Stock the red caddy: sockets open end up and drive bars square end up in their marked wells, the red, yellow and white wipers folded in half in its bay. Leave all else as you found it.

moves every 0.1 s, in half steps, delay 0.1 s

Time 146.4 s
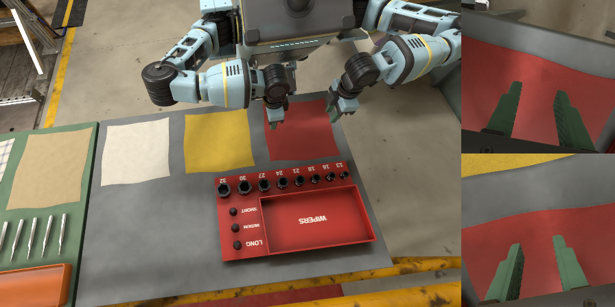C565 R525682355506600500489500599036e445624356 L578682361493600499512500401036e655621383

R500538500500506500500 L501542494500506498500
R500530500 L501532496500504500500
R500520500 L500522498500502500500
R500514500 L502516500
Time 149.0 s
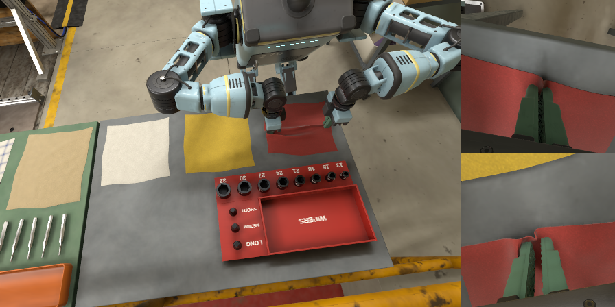C565 R525694355506600500492501600009e446632355 L578694360493600499508499400003e655629381

hold
R498494502 L502496502e498490500
R498484502 L502486502
R498478500 L500478500
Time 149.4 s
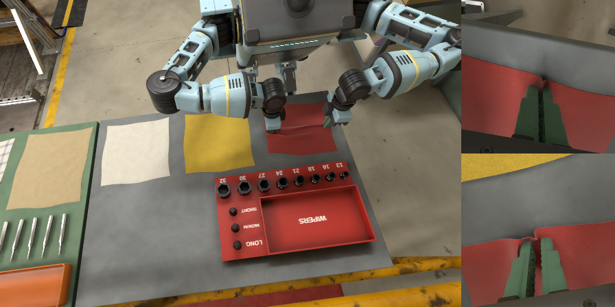C565 R525693355506600500493500600008e446631355 L578694360493600499508500400003e655628382

R498480500 L500478500
R500480498 L500478500
R500482498 L502482500
L502490500
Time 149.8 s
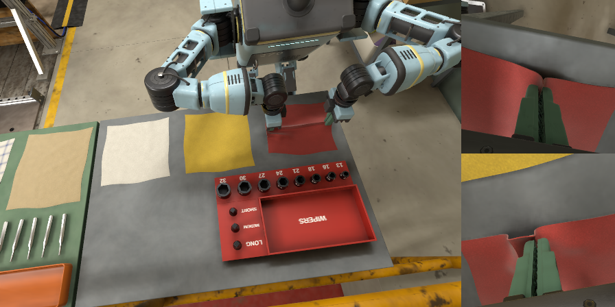C565 R525689355506600500493500600002e445629355 L578689360493600499508500400003e655625382

hold
R498500500
hold
R500496500 L500496500
R500482500500498500500 L500482500
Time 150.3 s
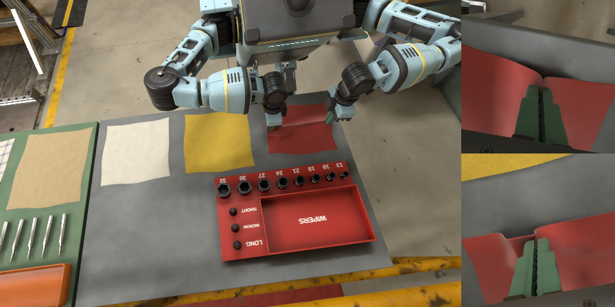C565 R525687355506600500493500600002e445628355 L578688360493600499508500400003e655625382

R498464500e501474506 L500466500
R498450500 L500452502500498498500e495472505
R500442500500498502500 L502444502e495466507
R498438498 L500438502e496464509
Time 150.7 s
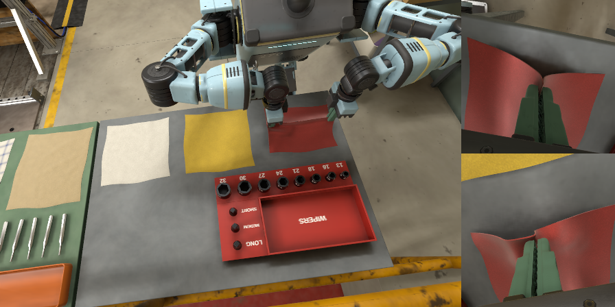C565 R525680355507600500492500600002e445624356 L578681360494600499508500400003e655621383

R500438498500498500500 L502440502502498500500
R500438498500496500500 L500440500
R499440494 L501440496500498498500
R500440488 L501440492500498498500
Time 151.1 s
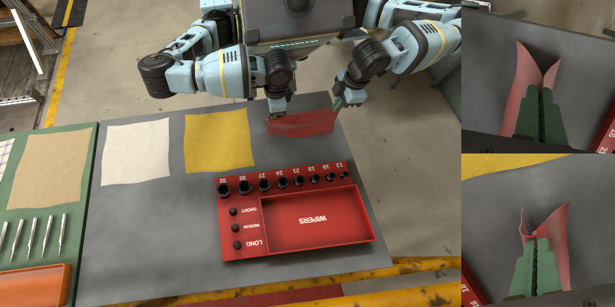C565 R525666354506600500490500599002e446617358 L578667361494600500509500400003e655614385

R501440484500498500500 L502440488500498500500
R504442480500496500500 L503442484500498500500
R504446478 L501446484e487474504
R502458480500498502500 L500458486500498500500e487476504
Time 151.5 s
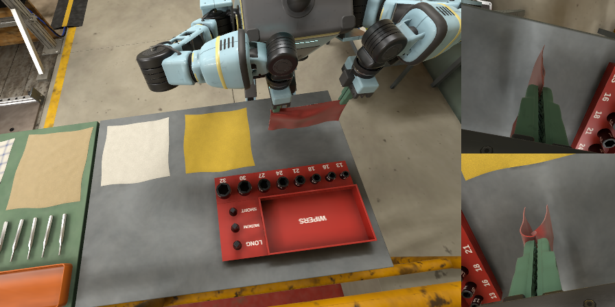C565 R526653351507600500488500599002e447612359 L578654358494600499511500401003e653609386

R500470486 L502470488
R501484494 L503484494
R500496498 L500496498
hold
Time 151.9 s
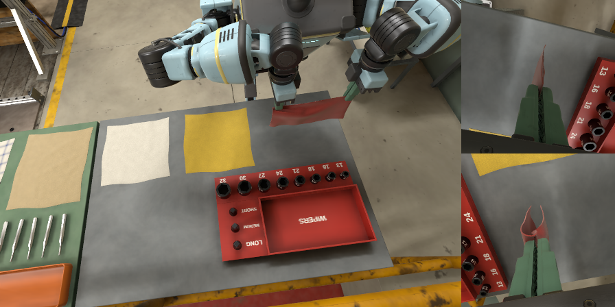C565 R526646348506600500487500599002e449610359 L579647356494600499512500401003e651606387

hold
hold
hold
hold
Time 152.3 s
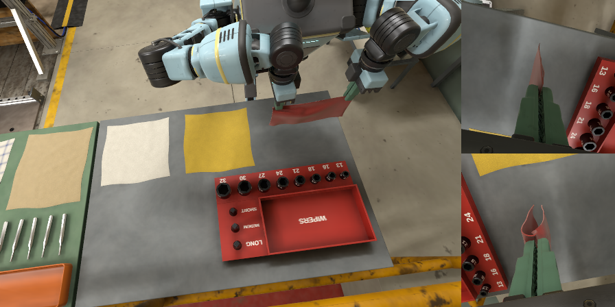C565 R526646348506600500487500599002e450610359 L579647355494600499512500401003e651606387

R500502498
hold
hold
hold
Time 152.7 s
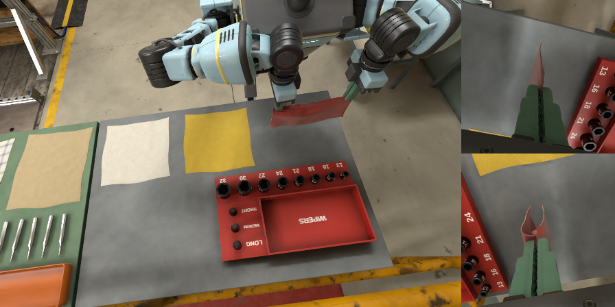C565 R526646348506600500487500599002e450610359 L578647355494600499512500401003e651606387

hold
hold
hold
hold
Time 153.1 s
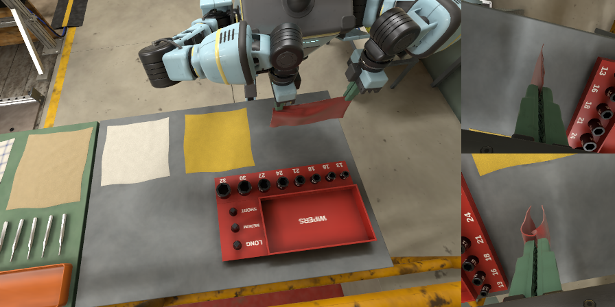C565 R526646348506600500487500599002e450610359 L578647355494600499512500401003e651606387

hold
hold
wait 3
B501499500
B503499500
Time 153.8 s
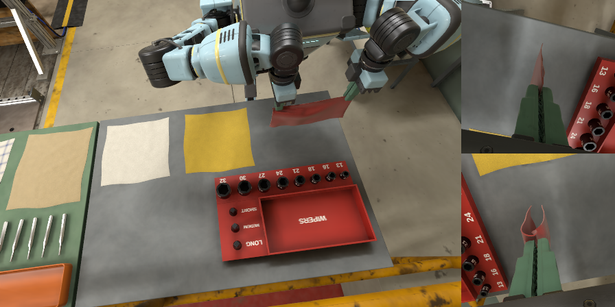C565 R526646348506600500487500599002e450610359 L578647355494600499512500401003e651606387

B505498500
B507498500
B508497500
B509497500
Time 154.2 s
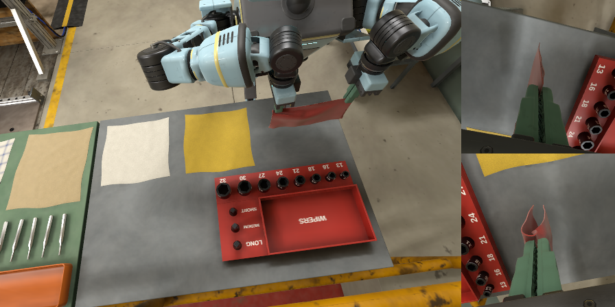C565 R526646345506600500487500599002e449610357 L578647353494600499512500401003e651606385

B509497500
B509497500
B508497500
B507497500
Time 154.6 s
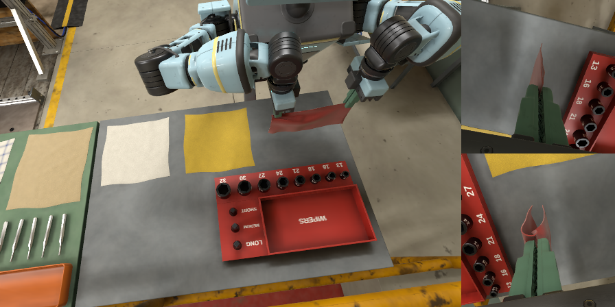C565 R525646341506600500487500599002e448610353 L577647349494600499512500401003e650606381

B505498500
B503499500
hold
hold
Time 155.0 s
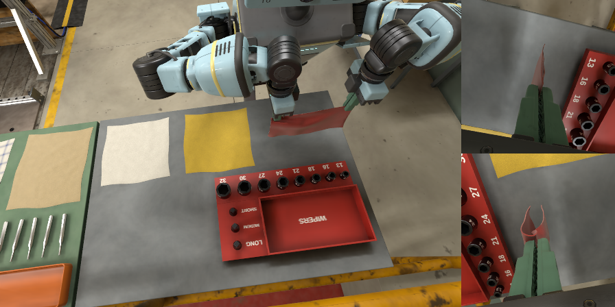C565 R524646339506600500487500599002e448610350 L577647347494600499512500401003e649606378

hold
hold
hold
hold
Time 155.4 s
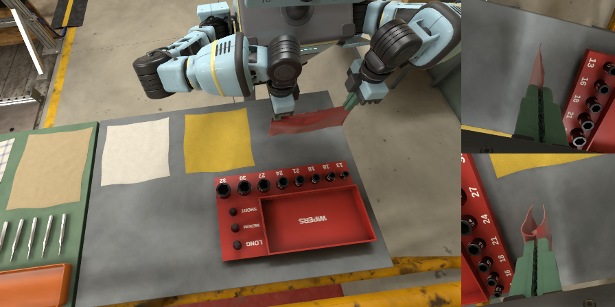C565 R524646339506600500487500599002e448610350 L577647347494600499512500401003e649606378

hold
hold
hold
hold
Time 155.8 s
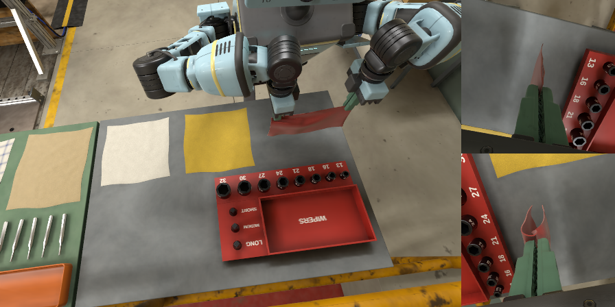C565 R524646339506600500487500599002e448610350 L577647347494600499512500401003e649606378

hold
hold
R500500500
L500500500
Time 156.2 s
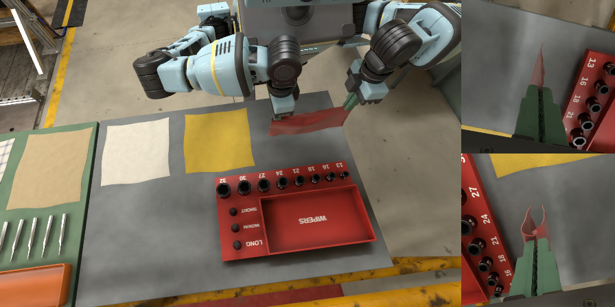C565 R524646339506600500487500599002e448610350 L577647347494600499512500401003e649606378

hold
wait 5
R499498484498500500500 L501498484498500500500
R500496465494500499500 L500496465494500499500
R499496449490500498500 L499494449490500498500
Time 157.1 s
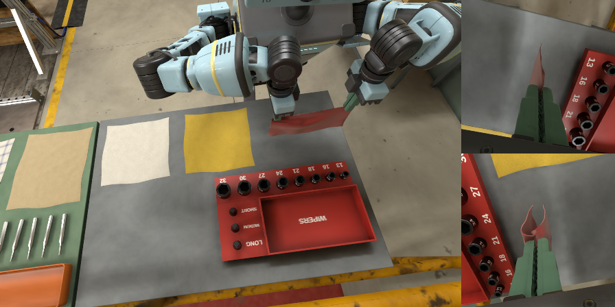C565 R524646338506600500487501599002e448610350 L577647345494600499512499401003e649606378

R499494439488500498500 L499492439488500498500
R498494433488500500500 L500492433488500498500
R498494431486500500500 L500492431486500500500
R498492431486500498500e506496499 L500492431486498500500e477494490
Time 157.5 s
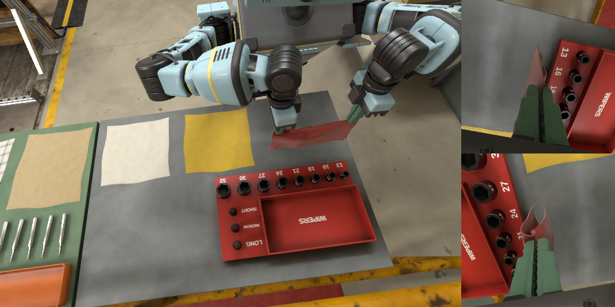C565 R524644325507599492487509599002e449611349 L576645332495599491512491401003e645606375

R498492431486500498500 L498492431486500498500
R497492428486500498500 L499490429486500498500
R499492429486500498500 L499490429486500500500
R499492429486500500500 L499490429486500500500
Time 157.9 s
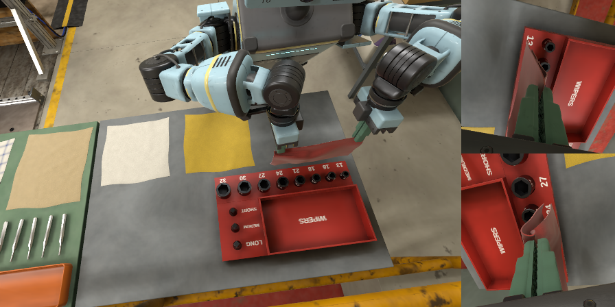C565 R523643309509598483487518597002e452611348 L576643317496598481512482402003e639606372

R498492431486502500500 L500492431486500498500
R499496435486502498500 L501494435486500498500
R501500439488500498500 L503498440488500500500
R504502442488500498500 L504502442488500500500
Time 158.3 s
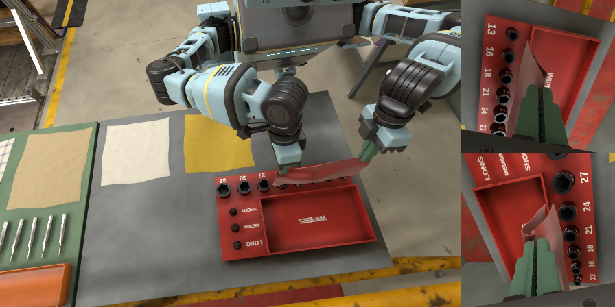C565 R523641294510596473488528595002e455612347 L576642302498596472512472405003e633607368

R508504445488500500500 L506504444488500498500
R508508446490500500500 L508506446490500498500
R508508446490500498500 L508508446490498498500
R506508446490500498500 L506508444490498498500
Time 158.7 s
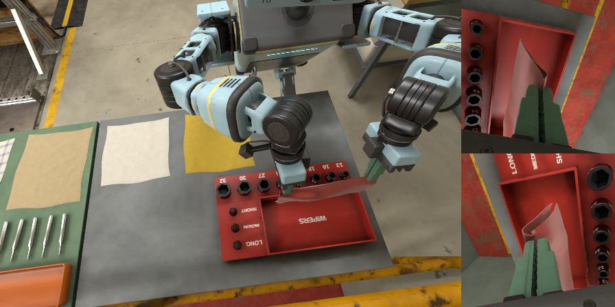C565 R524642282510593466488535593002e461613345 L577643289498593464511465407003e628609365

R506506446490500498500 L506506446490500498500
R508506446490500498500 L508506446490500500500
R508508446488500500500 L508506446490500500500
R508508446488500500500 L508508446488500498500
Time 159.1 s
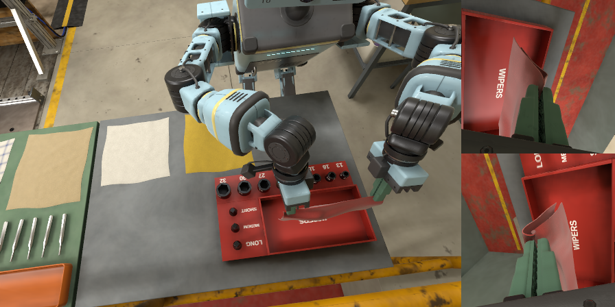C565 R526644270511591460489541590002e467615343 L579644277499591458512458410003e622612362

R505506448488502498500 L505508448488500498500
R505510458490500498500 L505510458490500498500
R504516468494500499500 L503514470494500499500
R502520478 L502520480
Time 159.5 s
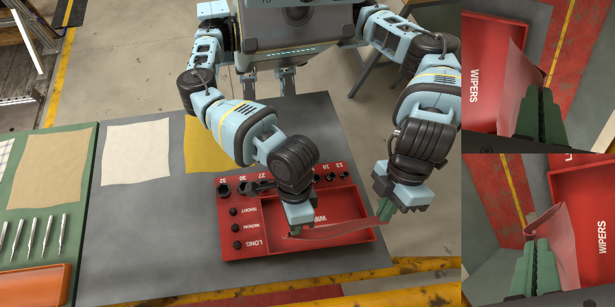C565 R527646259512587453489548587002e473618342 L580647266500587451511452413003e616615360

R502524488 L500524486498500500500
R501528494 L501528492
R500530498 L503530496
R500530498 L500528498
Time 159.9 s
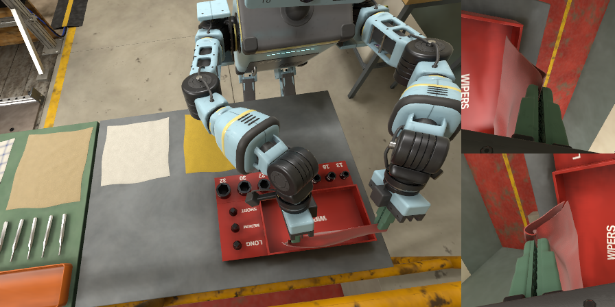C565 R528651255512587452489549586002e475621341 L580652263500587450511450414003e614618358

R500528500 L500528500
R498526500 L500528500
R500524500e494504499 L500524500
R500516500 L500514500
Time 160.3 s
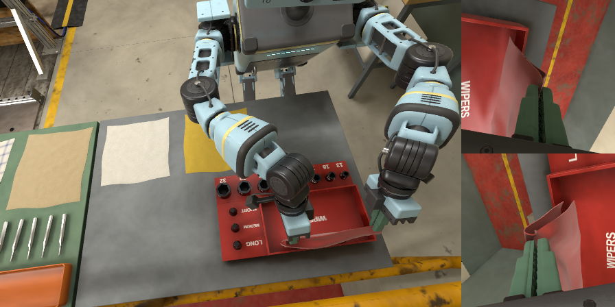C565 R528658255512587452489549586002e473624340 L581658263500587450511450414003e616621358

hold
hold
hold
hold
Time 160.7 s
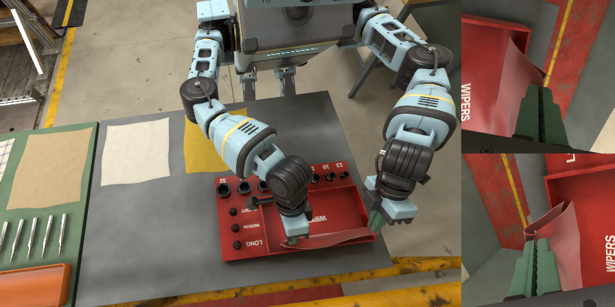C565 R528660255512587452489549586002e473624340 L581660263500587450511450414003e617622358

hold
hold
hold
hold
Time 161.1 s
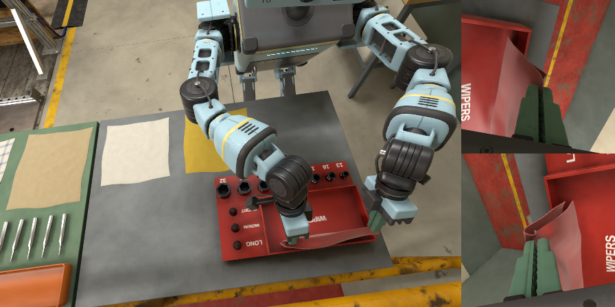C565 R528660255512587452489549586002e473624340 L581660263500587450511450414003e617622358

hold
hold
hold
R496510501 L500510502
R493520503 L501520504502500500500
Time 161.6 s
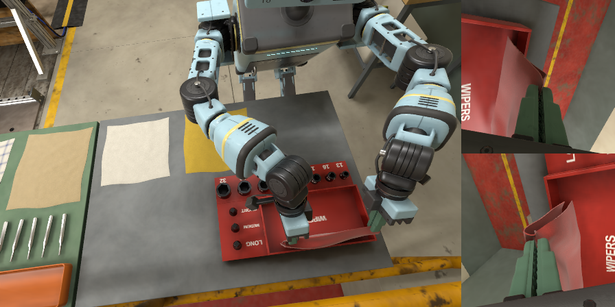C565 R528660255512587452489549586002e473624340 L581660263500587450511450414003e617622358

R493524505502500500500 L501524506e508502499
R492524509 L501524508502500500500
R494524513504500501500 L500522514504500501500
R495526517508500501500 L499526518508500501500
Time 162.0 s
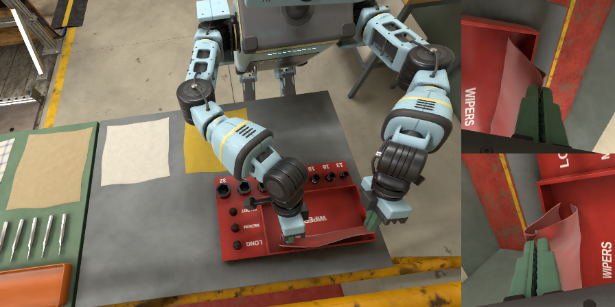C565 R526664257513587452489549587002e469625340 L580665264500587451511451413003e619623358

R496528522508500501500 L500526520508500501500
R496530524508502503500 L500528524508500499500
R493528525508502503500 L497530526508500499500
R493528525508500501500 L497530526508500501500
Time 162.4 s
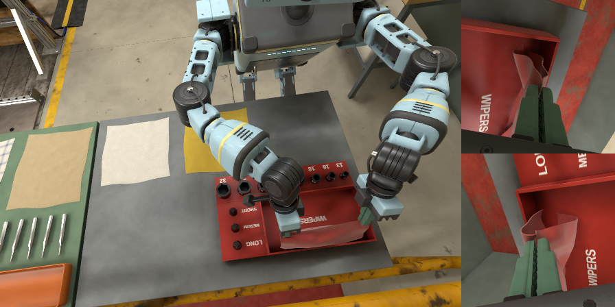C565 R526670261511590457489544589002e467628340 L580671269499590456511456411003e621624358

R495530526508500501500 L499530526508500501500
R496530524508500501500 L500530524508500499500
R496530524510500502500 L497530526508500499500
R493530525510500502500 L497530526508498501500
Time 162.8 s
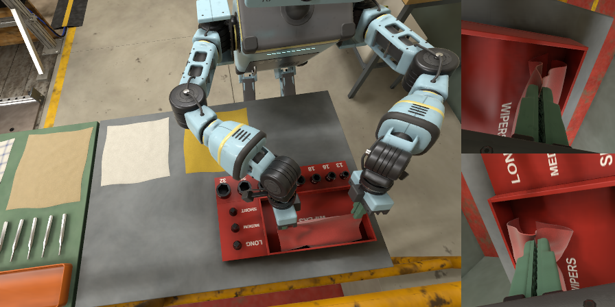C565 R525677267511592462488539591002e464630340 L579677274498592461511462408003e625627358

R493528525508500501500 L500528524508498501500
R496526524508500501500 L500524524508500499500
R496522524506502501500 L498522524508500499500
R496520524506502501500 L498520524506500501500
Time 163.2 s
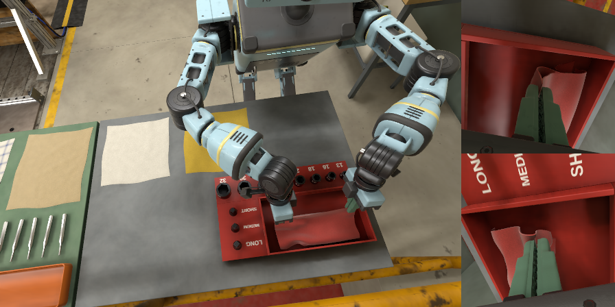C565 R524683272510594468488533594002e461632340 L578683280498594467512467406003e627629359

R496520524506500501500 L500518524504500501500
R496518524506500503500 L500518524506500499500
R494516523504500503500 L498518522506500499500
R495516519504500501500 L499516518504500501500
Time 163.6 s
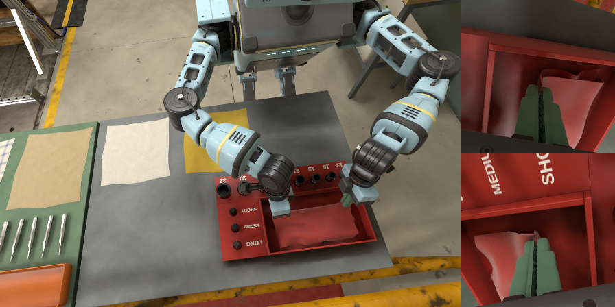C565 R524687277510596472488529595002e459634341 L578688285497596471512471405003e630630360

R498510512 L502510513
L503502505
R498500500
hold
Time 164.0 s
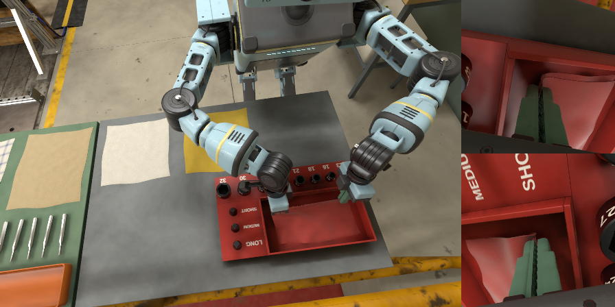C565 R523689280510596474488527595002e457635341 L577690288496596472512473404003e631631360

R498500500502500500514 L500498500500500498513
hold
hold
hold
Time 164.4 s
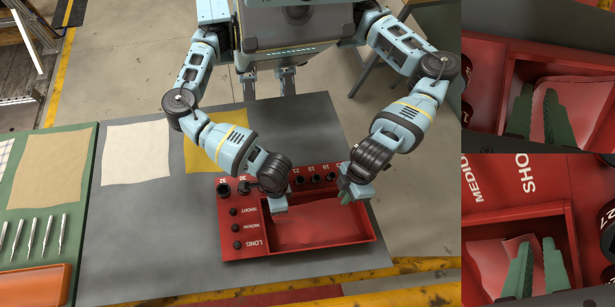C565 R523689280510596475488526596016e457635341 L578690288497596473512473404016e631631360

hold
hold
L500500498
R500496498 L501496496
R498492498 L499492496502500500500
